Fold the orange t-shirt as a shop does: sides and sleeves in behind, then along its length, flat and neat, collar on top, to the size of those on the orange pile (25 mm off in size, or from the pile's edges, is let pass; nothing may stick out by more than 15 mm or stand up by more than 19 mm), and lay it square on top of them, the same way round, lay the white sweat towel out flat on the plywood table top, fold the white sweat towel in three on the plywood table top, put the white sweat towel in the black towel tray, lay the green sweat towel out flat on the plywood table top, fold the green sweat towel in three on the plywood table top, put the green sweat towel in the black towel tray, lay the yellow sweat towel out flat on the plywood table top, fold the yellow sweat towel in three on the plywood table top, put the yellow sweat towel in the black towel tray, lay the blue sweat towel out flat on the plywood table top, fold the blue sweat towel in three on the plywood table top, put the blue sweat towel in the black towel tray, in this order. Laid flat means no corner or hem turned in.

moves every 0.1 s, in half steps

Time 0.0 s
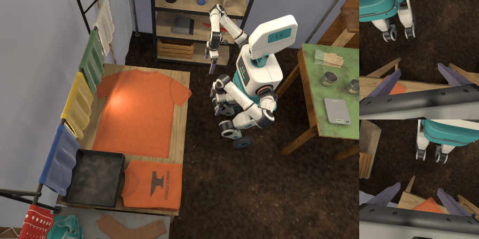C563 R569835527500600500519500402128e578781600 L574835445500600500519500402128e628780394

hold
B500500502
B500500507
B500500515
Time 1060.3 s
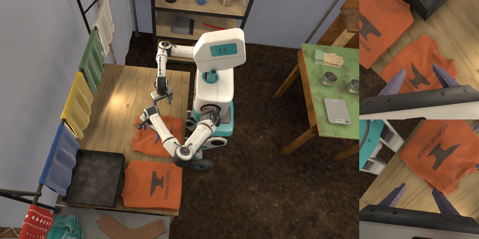C563 R489848449500600500414500449092e491794522 L474847397495600495422500563092e519773337

R508484553502476499496e506478553 L478480558497526503495
R508482553499474498500e508484553 L475480562498526505500
R509482550499474498495 L474482564498526505495
R509486550500472500500 L474484569497528503500
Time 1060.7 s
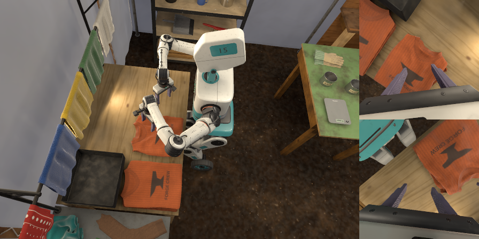C563 R491844460500600499426499433083e492791533 L468843411491599494436499577082e510767347

R509490548502472499495e512490545 L474488569497528503496
R509492544504474499500e512486540 L475492571498526505500
R508492540504474499497e511490532 L475494573500524506497
R508494540506476498500e512484530 L474498575503522507500
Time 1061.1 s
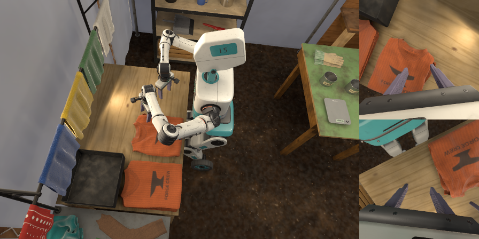C563 R493843470501600501441501419075e495789542 L463841426487599494452499588075e501764360

R507494538506478498497e514476529 L474498575505520507497
R509496537507478497500e512482523 L477498576507518506500
R508496536507478497497e509488518 L475496577507518506497
R507498534506480498500e512484519 L475498577507518506500
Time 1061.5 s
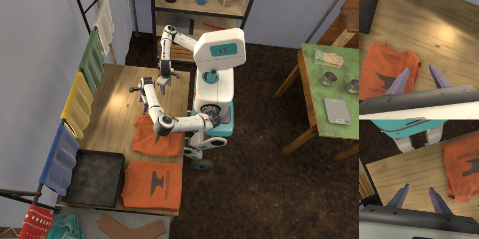C563 R495842478502600506456506411069e498785547 L457841443482598500465494594069e495764371

R507498534506480498500e515476520 L475498577507518506497
R506496532506480498500e513480516 L477498576507518506500
R505496528506480498495 L478498574507518506500
R504498526506480498500e510488513 L479498571505516507500
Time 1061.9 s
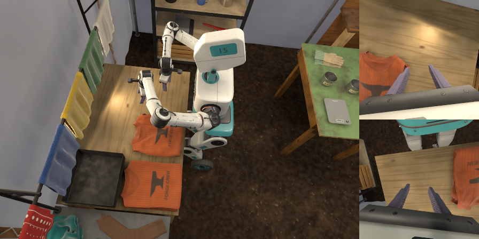C563 R496841484502599510470510405064e500782552 L452840459479598507478488597066e491765383

R505498524506480498500e511476506 L481498570505516507495
R506498521506482500500e509480507 L483500570507514506500
R506498519506484498496 L481500566507514506500
R504500516506484498500 L482500563504514505500
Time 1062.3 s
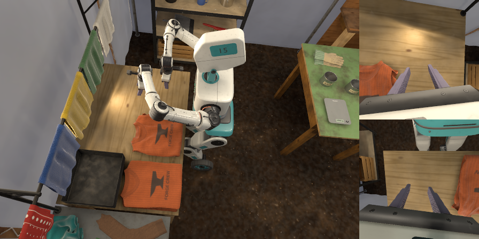C563 R497841489502599514483514403060e502778554 L448840474476596513490484598061e488767393

R503500514506484498500 L485500560504514505496
R504500511504486499500e503494503 L486500555504512505500
R504500509504486499496e505486502 L486500551504510505500
R503500507504488499500 L487498548503510503500
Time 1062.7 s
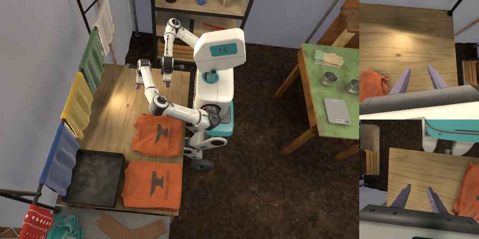C563 R498841491501598518494518402056e503777554 L445840486475595517499482598057e487770403

R502498506502490499500 L491498542503510503500
R501500504502494499500 L495500524
hold
hold
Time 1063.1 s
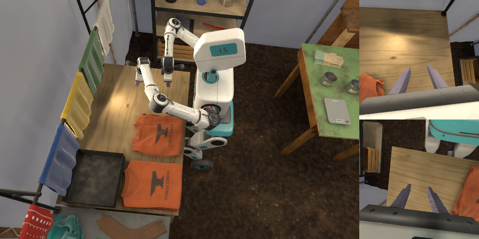C563 R498841492501598519498519402056e503777554 L444840491475595519503481598057e487772407

L500500500
B499500500
B491500500
B477500500
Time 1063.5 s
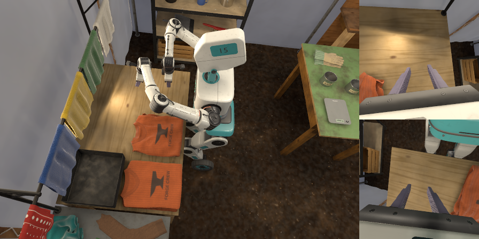C563 R500841492501598519498519402056e504777554 L446841491475595519502481598057e488771407

B462500500
B451500500
B445500501
B445500501
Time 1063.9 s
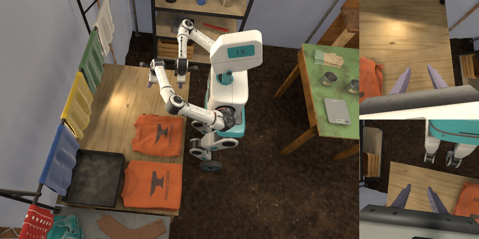C563 R522841490501598519498519402056e523777552 L468840489475595519502481598057e508772406

B451500500
B462500500
B477500500
B492500501
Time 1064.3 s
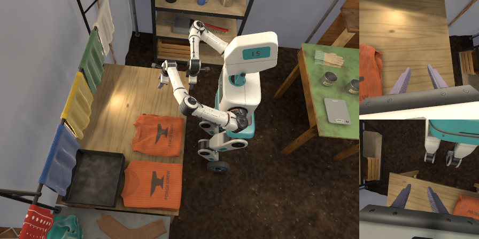C563 R537840489500598519498519402056e541777551 L483840488474595519502481598057e525771404

B500500505
B501500511
B499500518
B497500524
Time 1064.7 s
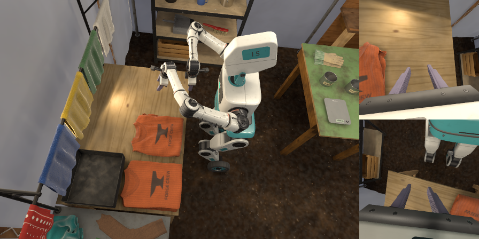C563 R535841486500598519502519402056e538777549 L481840482474595518498481598057e527771402

L499500498 B496500531
B495500537
R499500498 B495500544
B494500550
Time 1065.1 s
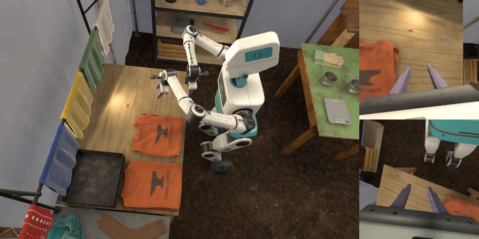C563 R534841476498598519514519403056e530777540 L481840466472595515487481597057e535771392

B493499555
L501500497 B493499559
B493500564
B493500569
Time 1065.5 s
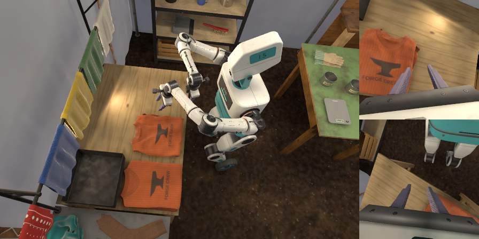C563 R534841461495598518531519407056e519777523 L484840441470595509469481593057e551771379

B492499573
B491499576
B491500578
B491500581
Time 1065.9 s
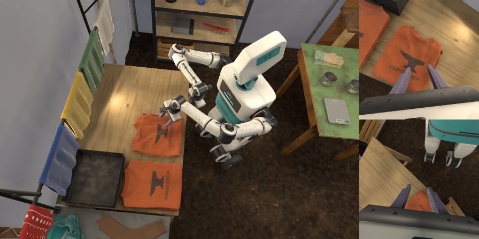C563 R539841442491598516552519417056e509777500 L495840411468595502448481583057e573771366

B491499583
L500500500 B491499584
B491499584
B490499584
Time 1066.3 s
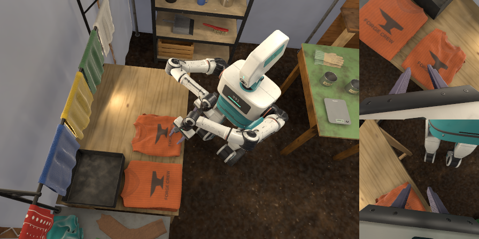C563 R548841424487598514572519433056e505777472 L513840383469595494429481567057e601771359

B490499584
B491499583
B491500581
B491500579
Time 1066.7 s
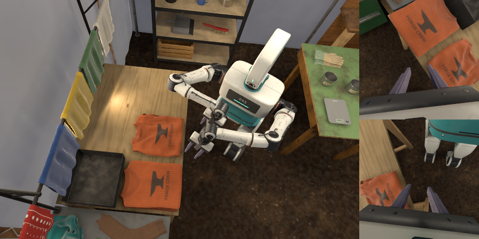C563 R562841409484598510586519453056e508777445 L539840360471595487414481548057e629772359

B491499576
B492499573
B493499570
B493500566
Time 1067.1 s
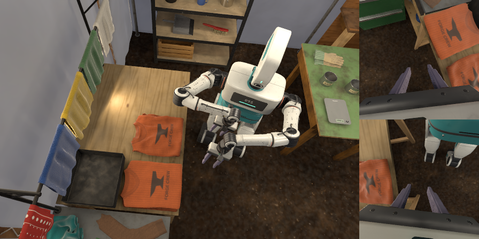C563 R577841399482598506594519473056e517777421 L564840346475595481406481528057e654772365

B493500561
B494500555
L498500501 B494500550
B495500545
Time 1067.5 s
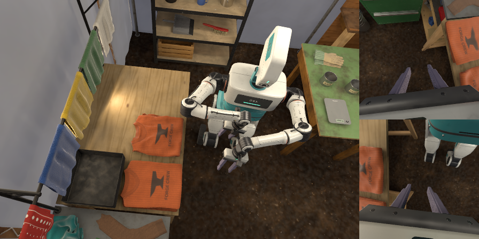C563 R589841393481598503597519488056e527777405 L586840339478595477403481512057e671772373

B496500539
B497499532
L498500501 B497500525
R498500501 B497500519
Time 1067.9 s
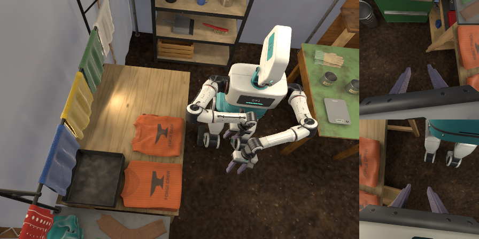C563 R596841391481598501598519497056e534777397 L597840337481595475402481503057e680772379

B498500513
L497500499
L497500499 B504500501
B511500500
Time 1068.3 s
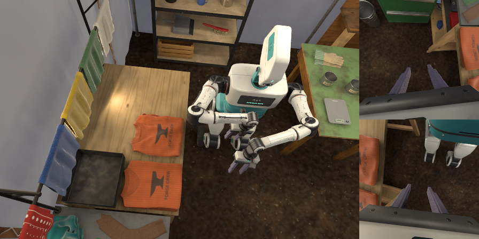C563 R598841390481598501598519499056e535777394 L599840336481595474402481501057e682772381

B520500500
B529500500
R499500498 B538500501
B545500501
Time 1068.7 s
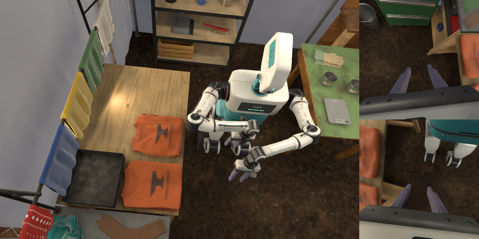C563 R597841376481598500598519499056e535777383 L599840323481595474402481501057e682771369

B552500501
B557500501
B562500501
B566500501
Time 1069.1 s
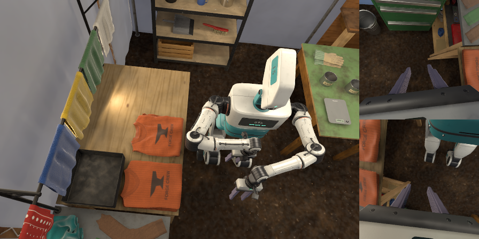C563 R596840351481598500598519499056e533777358 L598840297481595474402481501057e680771345

B568500501
B569500501
B569500501
B568500501
